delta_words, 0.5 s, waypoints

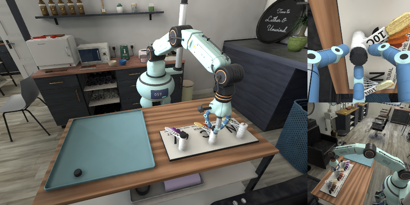R 265 457 498, 0 100 0, 32 0 95, 36, tips 0 -26 146, 22 13 146, -23 13 147. Base. Camera 567, -2 53 85, 100 3 0

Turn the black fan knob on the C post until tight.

R right 0 ccw 29 open 1t500500500i500500500m500500500 B500500500
